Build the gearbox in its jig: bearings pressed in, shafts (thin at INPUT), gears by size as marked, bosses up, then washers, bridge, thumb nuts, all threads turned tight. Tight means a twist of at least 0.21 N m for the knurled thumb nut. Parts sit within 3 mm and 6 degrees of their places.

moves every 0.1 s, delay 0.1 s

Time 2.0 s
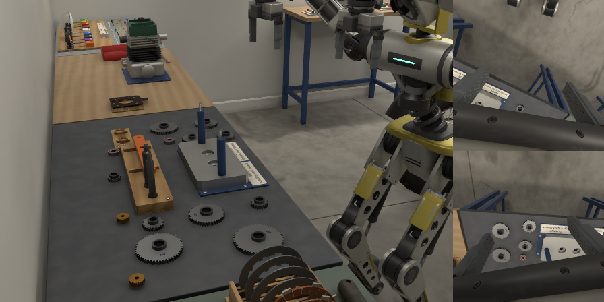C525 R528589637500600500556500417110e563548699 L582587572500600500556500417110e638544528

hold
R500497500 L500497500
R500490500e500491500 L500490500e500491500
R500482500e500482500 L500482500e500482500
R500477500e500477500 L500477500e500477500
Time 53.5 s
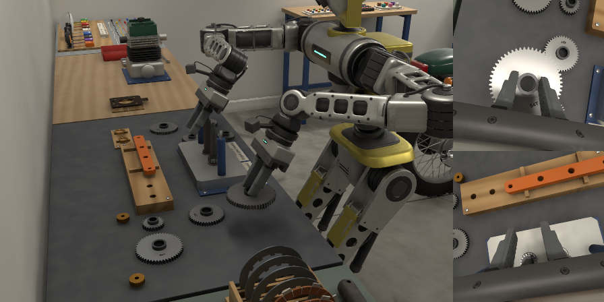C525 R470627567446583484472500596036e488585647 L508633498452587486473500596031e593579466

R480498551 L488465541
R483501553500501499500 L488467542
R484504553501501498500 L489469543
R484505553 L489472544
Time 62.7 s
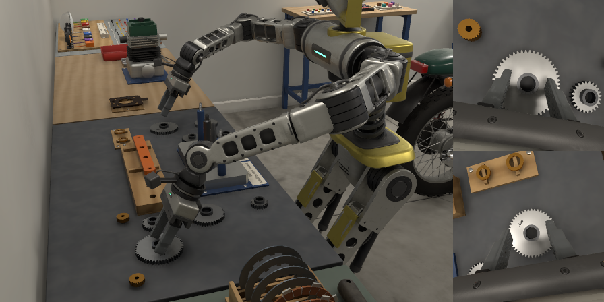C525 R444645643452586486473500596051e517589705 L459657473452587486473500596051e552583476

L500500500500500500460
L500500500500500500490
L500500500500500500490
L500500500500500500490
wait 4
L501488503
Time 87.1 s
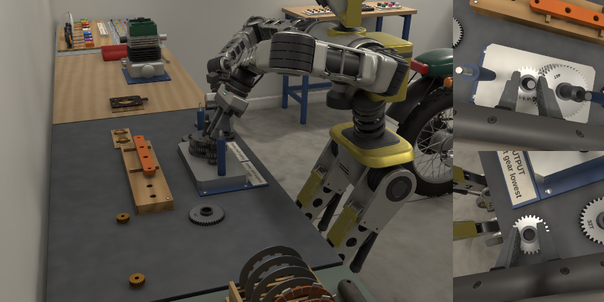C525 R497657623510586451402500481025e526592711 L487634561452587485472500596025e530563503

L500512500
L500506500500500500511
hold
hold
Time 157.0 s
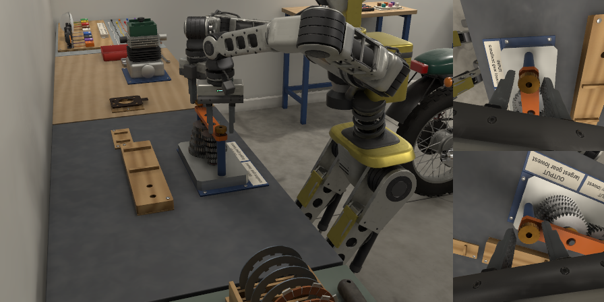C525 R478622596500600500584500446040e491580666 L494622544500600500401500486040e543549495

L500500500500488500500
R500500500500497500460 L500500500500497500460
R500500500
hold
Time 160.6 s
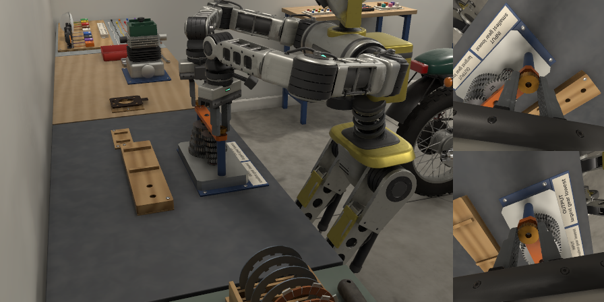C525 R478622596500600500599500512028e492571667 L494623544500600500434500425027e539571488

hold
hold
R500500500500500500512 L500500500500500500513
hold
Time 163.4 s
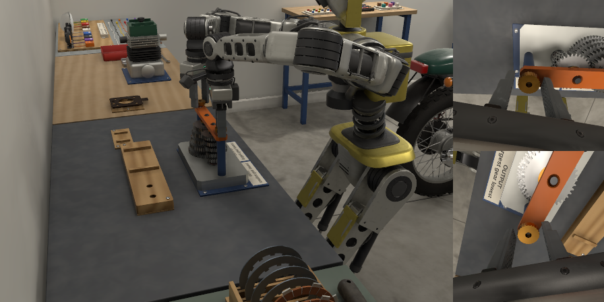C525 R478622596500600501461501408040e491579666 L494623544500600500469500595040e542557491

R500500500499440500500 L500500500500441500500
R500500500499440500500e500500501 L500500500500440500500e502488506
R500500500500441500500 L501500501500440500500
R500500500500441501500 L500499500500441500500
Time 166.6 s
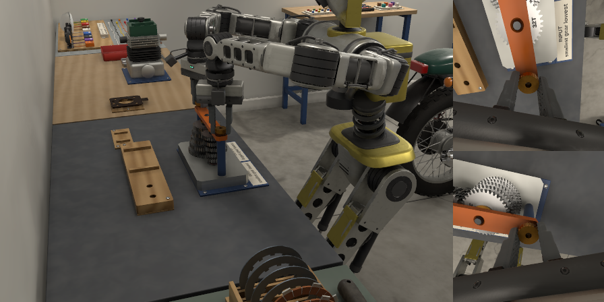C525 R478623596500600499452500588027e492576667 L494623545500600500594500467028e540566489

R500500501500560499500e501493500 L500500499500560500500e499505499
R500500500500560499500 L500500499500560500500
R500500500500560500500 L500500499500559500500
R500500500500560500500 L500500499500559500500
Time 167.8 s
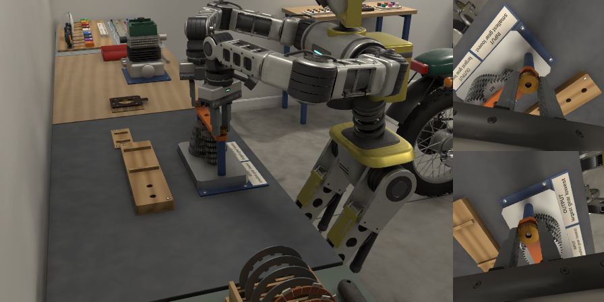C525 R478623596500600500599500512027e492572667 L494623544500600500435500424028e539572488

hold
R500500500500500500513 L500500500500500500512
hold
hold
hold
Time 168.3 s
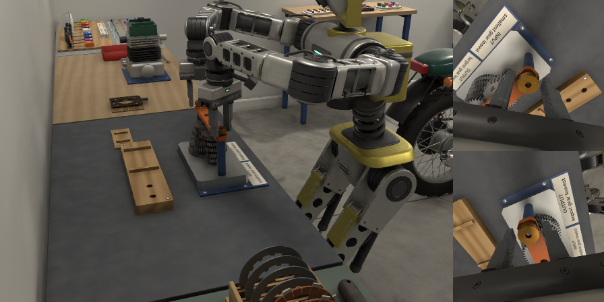C525 R478623596500600500599500512040e492572667 L494623544500600500435500424040e539572488

R500500500500492500500 L500500500500492500500
R500500500500478500500 L500500500500478500500
R500500500500463500500e500500500 L500500500500463500500e501493501
R500500500500450500500 L500500500500451500500
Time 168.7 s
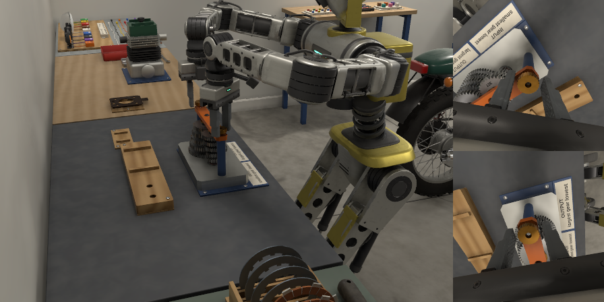C525 R478623596500600500591500541040e492572667 L494623544500600500460500408040e539571488

R500500500500443500500 L500500500500444500500
R500500500500441500500 L500500500500441500500
R500500500500441500500 L500500500500441500500
R500500500500440500500 L500500500500441500500e502493500
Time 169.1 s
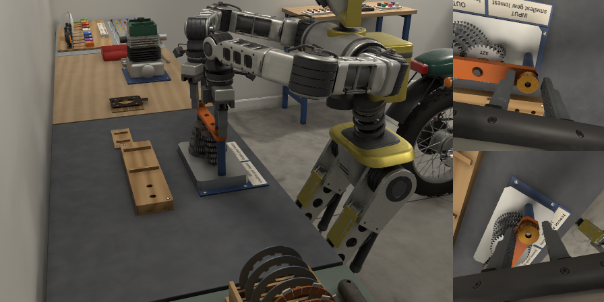C525 R478623596500600500530500595040e492574667 L494623544500600500541500409040e540569488

R500500500500440500500 L500500500500441500500
R500500500500440500500 L500500500500440500500
R500500500500441500500 L500500500500440500500e501492502
R500500500500441500500 L500500500500441500500
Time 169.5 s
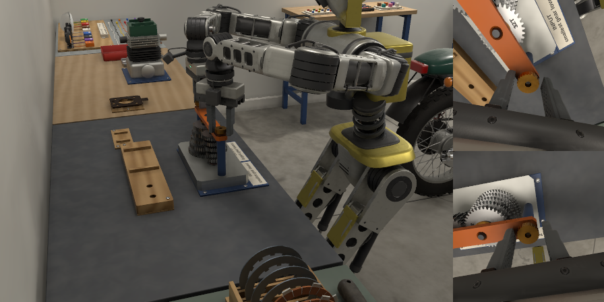C525 R478623596500600500447500585040e492576667 L494623544500600500596500473040e540566489

R500500500500440500500e500500500 L500499500500441500500
R500500500500440500500 L500500500500441500500
R500500500500440500500 L500500500500441500500
R500500500500440500500 L500500500500441500500e502491502
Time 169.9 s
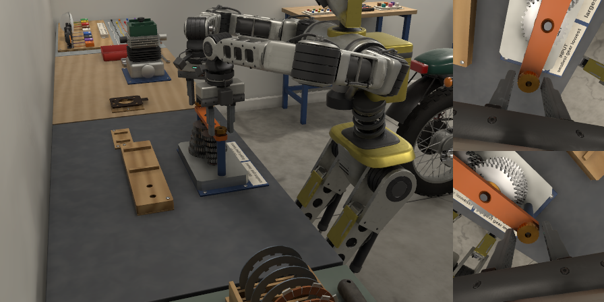C525 R478623596500600500401500514040e491577667 L494623544500600500583500555040e541563490

R500500500500440500500 L500500500500441500500
R500500500500441500500 L500500500500440500500
R500500500500441500500 L500500500500440500500
R500500500500440500500 L500500500500441500500e502488504
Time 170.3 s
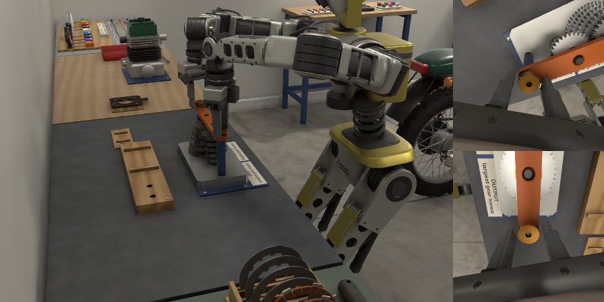C525 R478623596500600500426500433040e491578666 L494623544500600500512500599040e541560490

R500500500500440500500 L500500500500441500500
R500500500500440500500 L500500500500441500500
R500500500500440500500 L500500500500441500500
R500500500500441500500e500500500 L500499500500441500500
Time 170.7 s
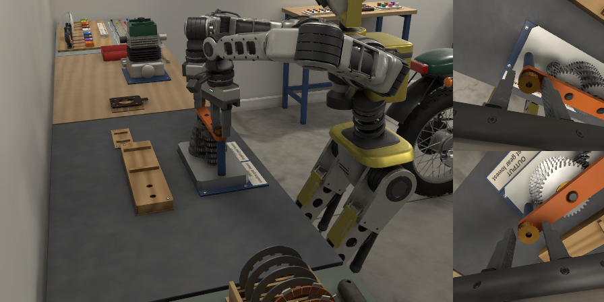C525 R478623596500600500504500400040e491580666 L494623544500600500432500574040e542555492

R500500500500441500500 L501500501500441500500
R500500500500440500500 L500500500500440500500
R500500500500447500500 L500500500500447500500e502488507
R500500500500459500500 L500500500500459500500
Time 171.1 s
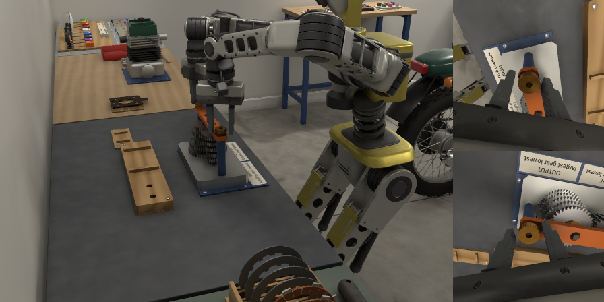C525 R478623596500600500576500436040e491581666 L494623544500600500400500499040e543551494

R500500500500473500500 L500500500500474500500
L500500500500488499500
R500500500500497500460 L500500500500497500460
L500500500500500500500
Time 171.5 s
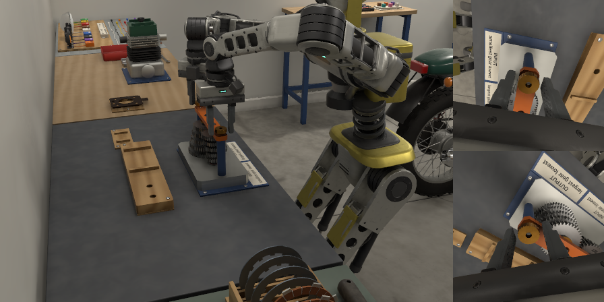C525 R478623596500600500590500456038e491581666 L494623544500600500403500475028e543549495

hold
hold
R500500500500508500500 L500500500500508500500
R500500500500522500500 L501500500500522500500
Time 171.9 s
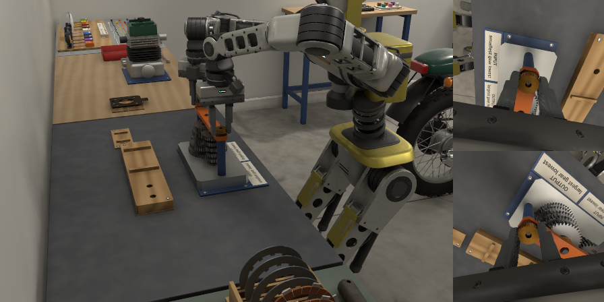C525 R478623596500600500588500452027e491581666 L494623544500600500402500479028e543549495

R500500500500537500500 L501500500500537500500
R500500500500550500500e500496500 L501500500500549500500
R500500500500557500500 L501500500500557500500
R500500500500559500500 L501500500500559500500
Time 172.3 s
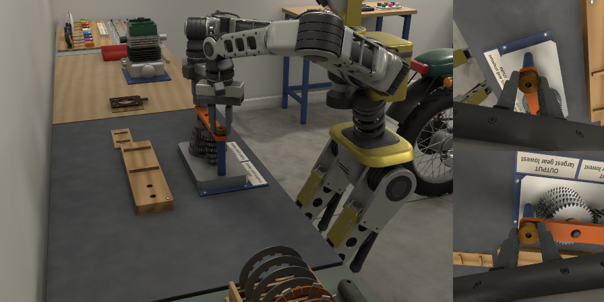C525 R478623596500600500540500408027e491580666 L494623544500600500410500544028e542553493

R500500500500560500500 L501500500500560500500
R500500500500560500500e501495502 L501500500500560500500
R500500501500560500500 L501500500500560500500
R500500501500560500500 L501500500500560500500e499508498
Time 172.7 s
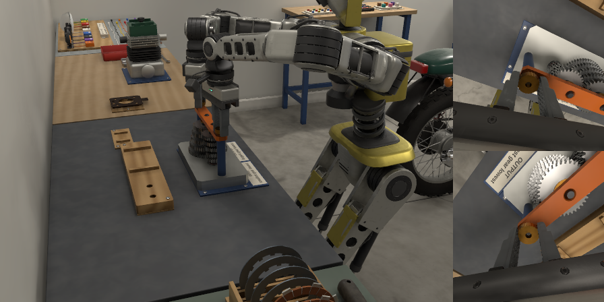C525 R478623596500600500455500410027e491578666 L494623544500600500475500597028e541558491

R500500501500560500500 L501500500500560500500
R500500501500560500500 L501500499500559500500
R500500500500560500500 L501500499500559500500
R500500501500560500500 L501500499500560500500e499507498
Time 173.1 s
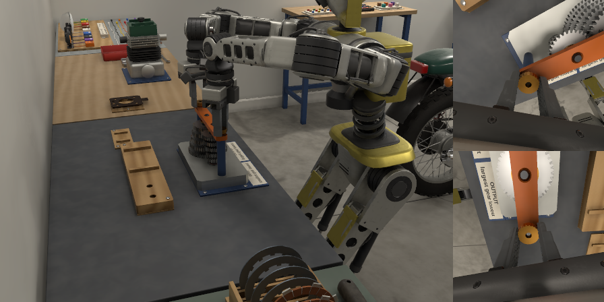C525 R478623596500600500403500477027e491578666 L494623544500600500557500582028e541562490

R500500501500559500500 L501500499500560500500
R500500501500559500500 L501500499500559500500
R500500501500560500500e501494502 L501500499500559500500
R500500501500560500500 L501500499500560500500
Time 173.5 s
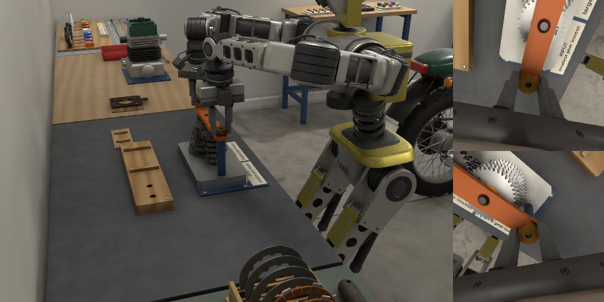C525 R478623596500600500419500559027e491576667 L494623544500600500600500509028e540565489

R500500501500560500500 L501500499500560500500
R500500501500560500500 L500500499500560500500e500504499
R500500500500560500500 L500500499500559500500
R500500500500560500500 L500500499500559501500
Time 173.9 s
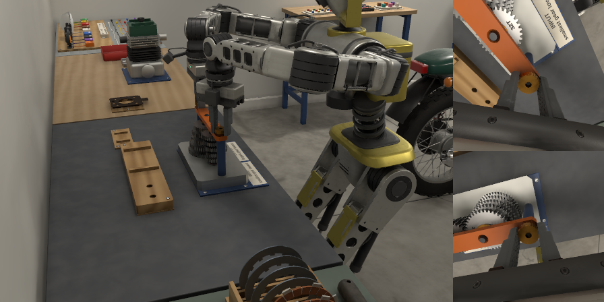C525 R478623596500600500493500600027e492575667 L494623544500600500571500430028e540567489

R500500500500560500500e501494501 L500500499500560501500
R500500500500559500500 L500500499500560500500
R500500500500559500500 L500500499500559500500
R500500500500560500500 L500500499500559500500e500504499
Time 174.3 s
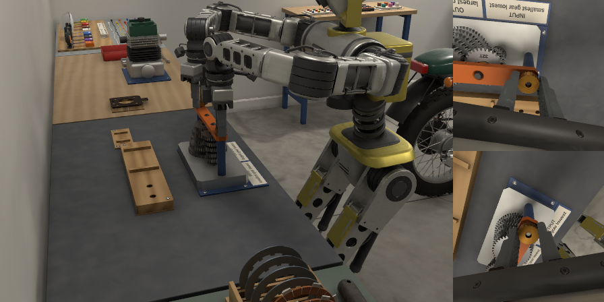C525 R478623596500600500572500570027e492573667 L494623544500600500493500400028e539571488

R500500500500554500500 L500500500500553500500
R500500500500542500500 L500500500500542500500
R500500500500526500500 L500500500500527500500
R500500500500512500500 L500500500500512500500
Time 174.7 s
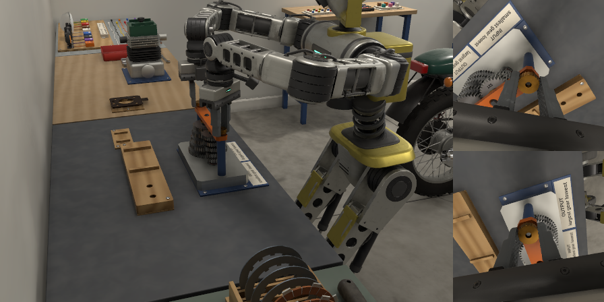C525 R478623596500600500599500515027e492572667 L494623544500600500436500423028e539572488

hold
hold
R500500500500500500513 L500500500500500500512
hold
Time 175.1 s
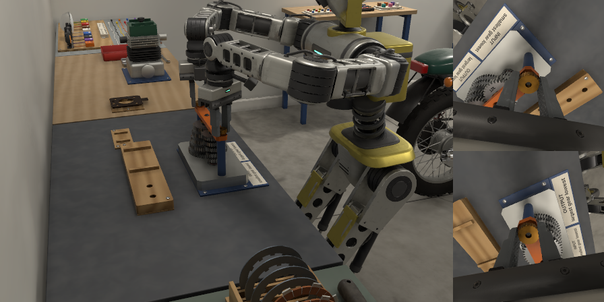C525 R478623596500600500599500512039e492572667 L494623544500600500434500425040e539572488

hold
hold
R500500500500497500500 L500500500500497500500
R500500500500485500500 L500500500500485500500
R500500500500471500500 L500500500500471500500
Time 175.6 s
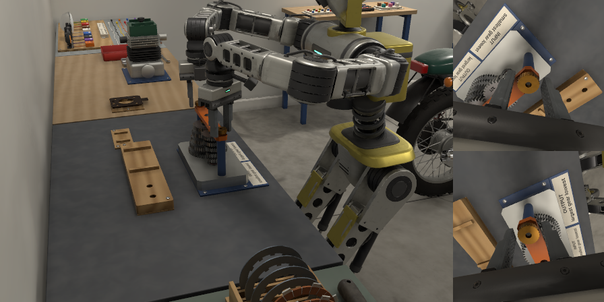C525 R478623596500600500599500516040e492572667 L494623544500600500437500422040e539572488

R500500500500456500500 L500500500500456500500e501493501
R500500500500446500500e500501501 L500500500500446500500
R500500500500441500500 L500499500500442500500
R500500500500440500500 L501500500500441500500
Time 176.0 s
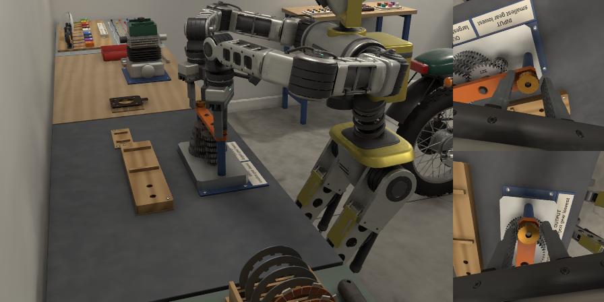C525 R478623596500600500568500574040e492573667 L494623544500600500499500400040e539569488

R500500500500440500500 L500500500500441500500
R500500500499441500500 L500500500500441500500
R500500500499441500500 L500500500500440500500e502492501
R500500500500440500500 L500500500500440500500
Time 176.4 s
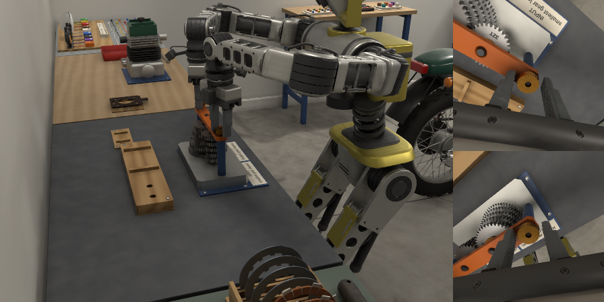C525 R478623596500600500487501599040e492575667 L494623544500600500575500434040e540567489

R500500500500440501500 L500500500500441500500
R500500500500440500500e500499500 L500500500500441500500
R500500500500440500500 L500500500500441501500
R500499500500441500500 L500499500500441501500
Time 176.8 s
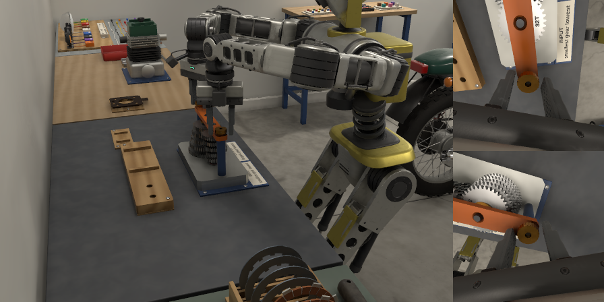C525 R478623596500600500416500554040e491576667 L494623544500600500599500515040e540564489

R500501500500441500500 L500500500500441500500e502491502
R500500500500440500500 L500500500500440500500
R500500500500440500500 L500500500500440500500
R500500500500440500500 L500500500500441500500
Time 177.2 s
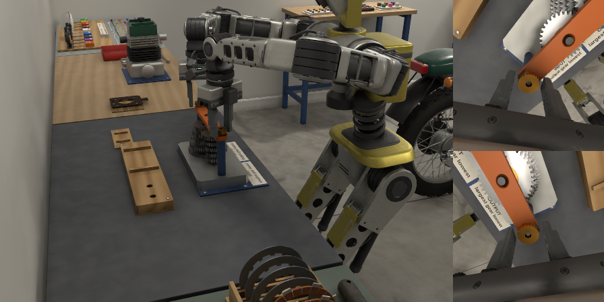C525 R478623596500600500404500470040e491578666 L494623544500600500552500585040e541561490

R500500500500440500500 L500500500500441500500e502490503
R500500500500440500500 L500500500500441500500
R500500500500441500500 L500500500500441500500
R500500500500441500500 L500500500500440500500
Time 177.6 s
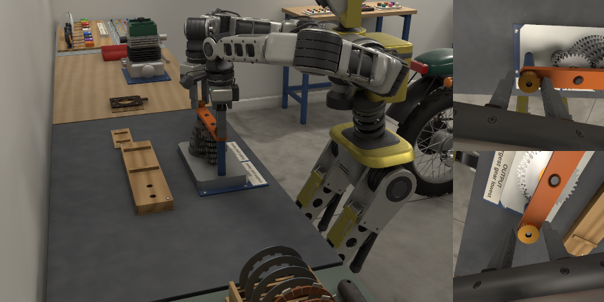C525 R478623596500600500461500408040e491580666 L494623544500600500470500595040e542558491

R500500500500440500500e500500501 L500500500500440500500e502488504
R500500500500440500500 L500500500500441500500
R500500500500441500500 L500500500500441500500
R500500500500443500500 L500500500500443500500
